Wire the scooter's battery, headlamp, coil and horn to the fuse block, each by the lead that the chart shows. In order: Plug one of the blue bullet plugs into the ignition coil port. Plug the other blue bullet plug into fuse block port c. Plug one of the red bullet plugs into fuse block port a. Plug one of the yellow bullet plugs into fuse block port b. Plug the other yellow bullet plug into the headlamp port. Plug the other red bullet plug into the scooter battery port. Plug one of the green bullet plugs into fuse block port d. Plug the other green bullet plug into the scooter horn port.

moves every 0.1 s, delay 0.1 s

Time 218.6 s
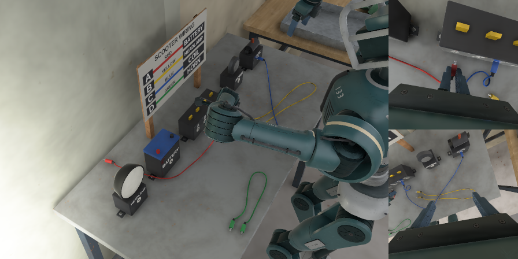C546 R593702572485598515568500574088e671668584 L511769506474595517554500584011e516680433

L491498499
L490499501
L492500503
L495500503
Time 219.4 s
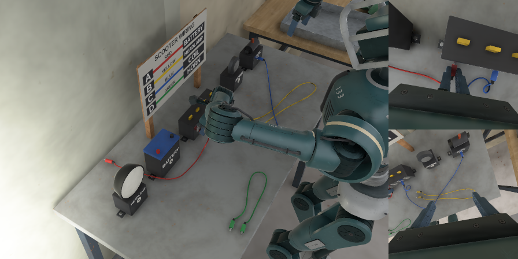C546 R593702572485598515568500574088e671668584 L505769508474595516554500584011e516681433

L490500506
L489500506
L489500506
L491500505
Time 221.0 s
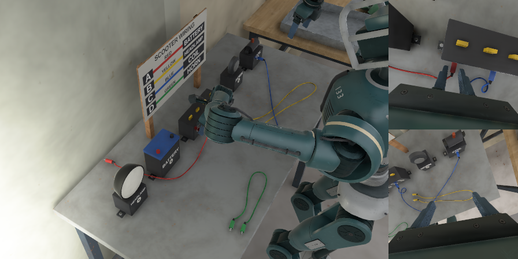C546 R597711579485598515571500570088e676676585 L507766508474595516552500585025e516679432

R515531525500508500500 L520484502500484500500
R515529523500508500500 L522487506500481500500
R513525520500507500500 L523491509500482500500
R509518515 L524495512500482500500
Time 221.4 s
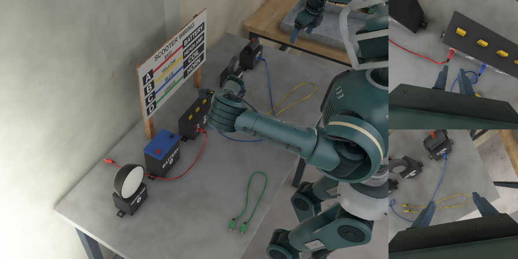C546 R604724589487598516579500562088e684686583 L516760510470595509528500596025e519674439

R506511509 L523497514500481500500
R503505504 L523499515500481499500
L522501516500481500500
L522503516500481500500
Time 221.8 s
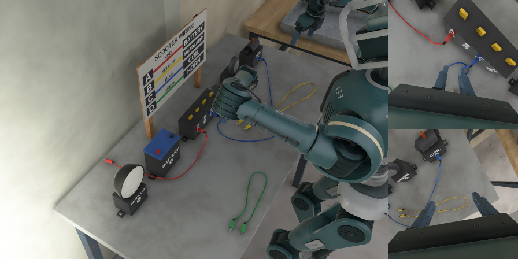C546 R605727591487598516579500561088e686688582 L526759516469595500499500600025e524675451

L522504517500482500500
L521505517500482500500
L520507516500481500500
L520510516500481500500
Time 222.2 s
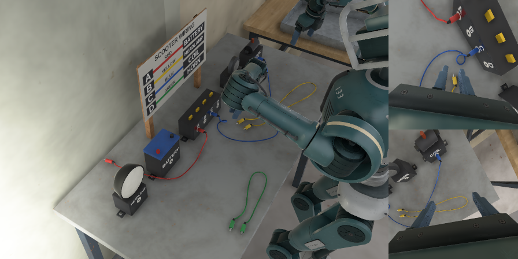C546 R605727591487598517579500561088e686688582 L536762523471595491471500596025e531679463

L519513514500482500500
L515516512500483500500
L510518508500486500500
L506517504501491500500
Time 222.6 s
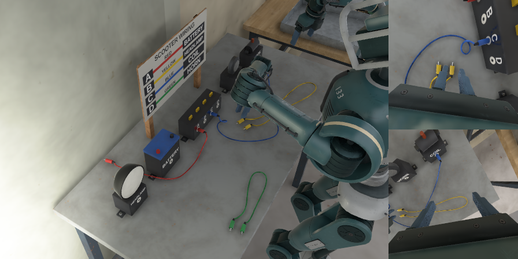C546 R605727591487598517579500561088e686688582 L543769528474595483447501585025e537687472

L503513502501496500500
L501507501
hold
hold
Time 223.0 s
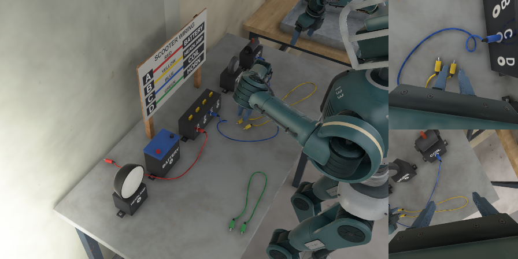C546 R605726591487598517579500561088e686688582 L544772529475595483444500583025e538689473

hold
L499500500
L499502500500499500500
L499505500499498500500
L500506500499498500500
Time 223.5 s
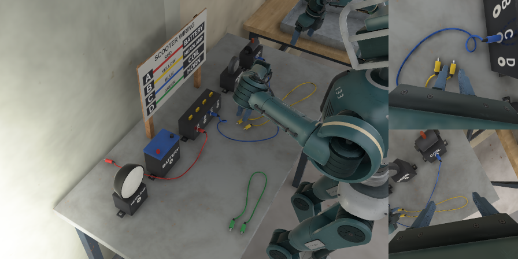C546 R605726591487598517579500561088e686688582 L543773529475595482443500582025e539690473

L500505500500498500500
L499505499
L499505499500499500500
L500505500
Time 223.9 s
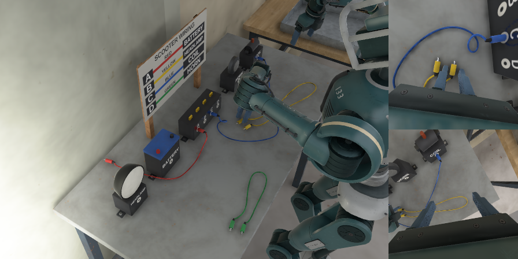C546 R605726591487598517579500561088e686688582 L543776529475595481441500581025e539692473

L500505501
L500505500
L500505500
L500506500e499507498
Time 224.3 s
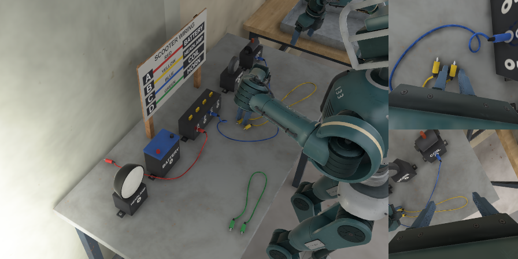C546 R605726591487598517579500561088e686688582 L543777529475595481441500581025e539693474

L500500500e500501501
hold
hold
hold
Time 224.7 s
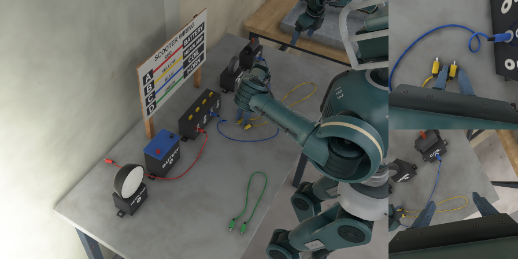C546 R605727591487598517579500561088e686688582 L543777529475595481441500581025e539693474

hold
hold
L500500500500500500475
hold
hold
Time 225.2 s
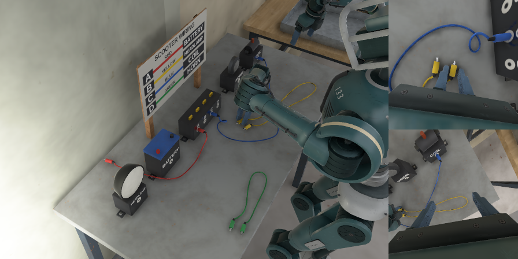C546 R605726591487598517579500561088e686688582 L543777529475595481441500581014e539693474

hold
hold
hold
L500498500
L500491499500501500500
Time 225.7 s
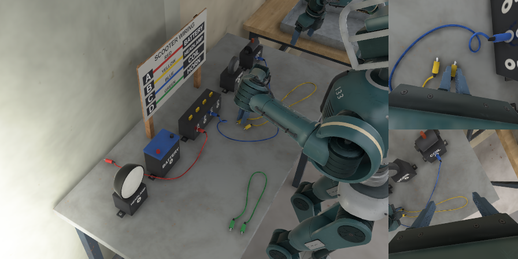C546 R605726591487598517579500561088e686688582 L543777529475595481441500581011e539693474

L499484499500503500500
L497482498500509500500
L497482497500515500500
L496483495500517500500
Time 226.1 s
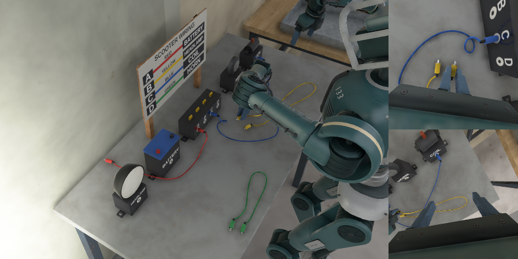C546 R605727591487598517579500561088e686688582 L542770528473595485452500588011e536687471

L494485493500517500500
L491488491500518500500
L489490490500517500500
L489494488500517500500
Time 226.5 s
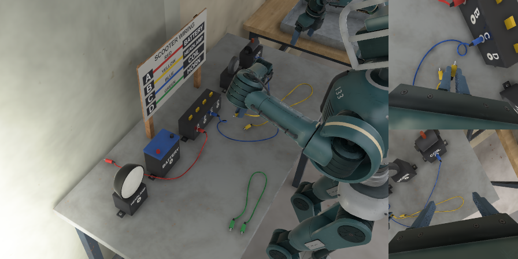C546 R605727591487598517579500561088e686688582 L539764524470595493477500597011e531681464

L488498488500517500500
L487501487499517500500
L487502487499517500500
L487503489500517500500
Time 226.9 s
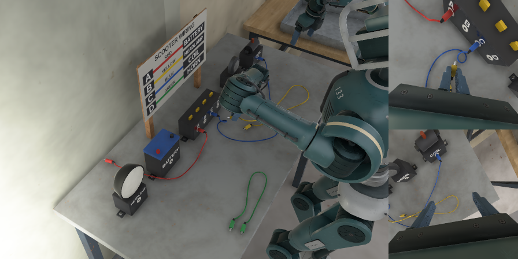C546 R605727591487598517579500561088e686688582 L533764519469595501504500600011e526678456

L486504490500517500500
L484505491500517500500
L484505493500517500500
L484505496500517500500
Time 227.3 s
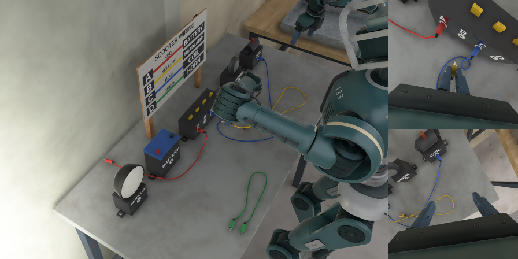C546 R605726591487598517579500561088e686688582 L526766515470595509530500595011e521678448

L484506498500517500500
L484506501500516500500
L486505503500513500500
L488505504500507500500e499502499
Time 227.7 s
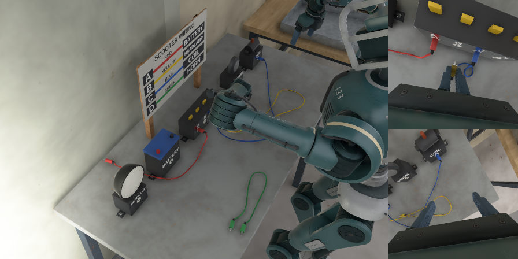C546 R605726591487598517579500561088e686688582 L519768516473595516552500585011e519680443

L491504504
L495502503
hold
L500500500500501500500
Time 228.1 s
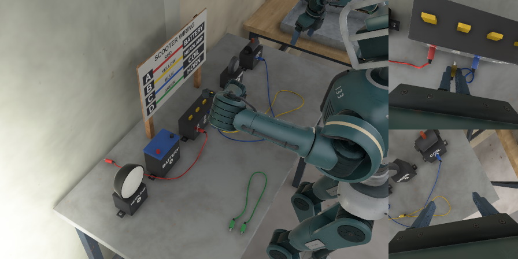C546 R605727591487598517579500561088e686688582 L517769517473595517553500585011e519681443

hold
hold
L496498500500499500500
L492497500
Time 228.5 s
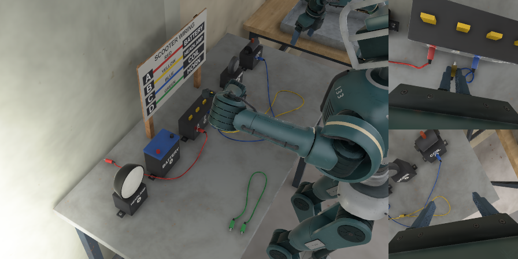C546 R605727591487598517579500561088e686688582 L516769517474595517554500584011e519681443

L491498502
L493500503
L494500504
L495500504
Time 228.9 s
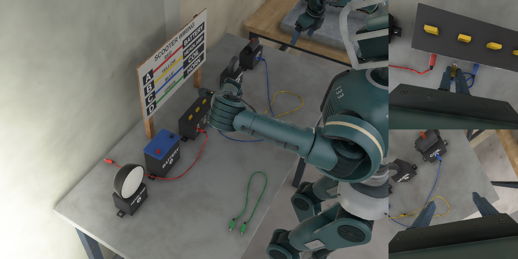C546 R605727591487598517579500561088e686688582 L513769518474595517553500585011e519681443

L495500503
L494499504501500500500
L492500505
L491500506
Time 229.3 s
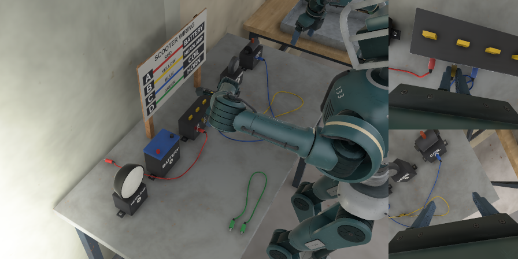C546 R606726591487598517579500561088e686688582 L512769519475595516553500585011e519682444

L490500506
L489500507
L491500505
hold
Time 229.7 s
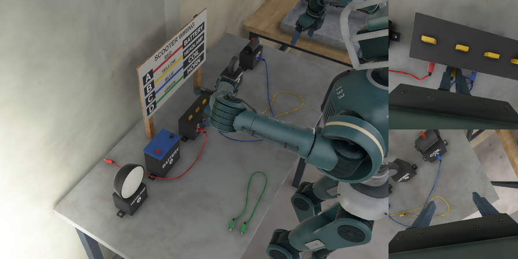C546 R606726591487598517579500561088e686688582 L511769519475596516553500585011e519683444

hold
L497500502
L501500499
L502499499
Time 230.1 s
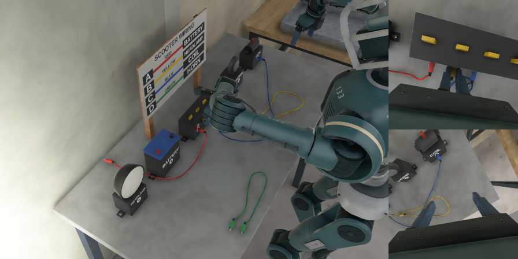C546 R605727591487598517579500561088e686688582 L511769519474595517553500585011e519682444

hold
hold
L500499500
hold
hold
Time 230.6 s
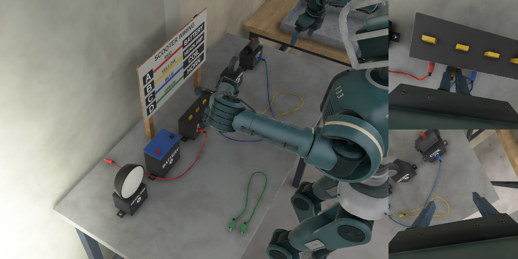C546 R605726591487598517579500561088e686688582 L511769519474595517553499585011e519682444

hold
L501500499500500500514
hold
hold
hold
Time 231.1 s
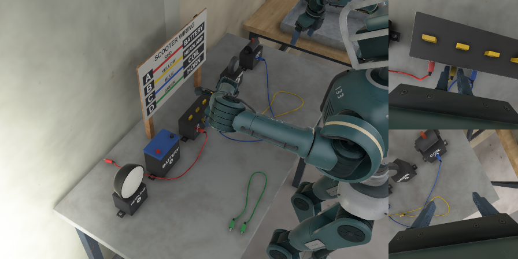C546 R605726591487598517579500561088e686688582 L511769519474595517553499585026e519682443

L501497499
L506491497500499500500
L511487495500496501500
L513487495500489501500
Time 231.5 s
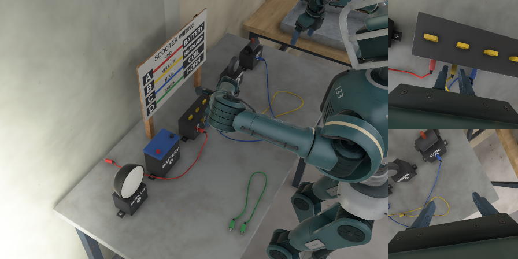C546 R605726591487598517579500561088e686688582 L513766518474595517552499585025e519679443

L513488495500484501500
L514490495500483501500
L515491496501483501500
L517493496501482501500
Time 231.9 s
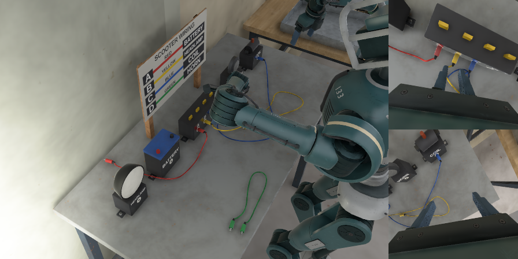C546 R605727591487598517579500561088e686688582 L519761516469594510531500595025e520675445

L517495497500482502500
L518497498499482502500
L518499498500482501500
L518501498500483501500
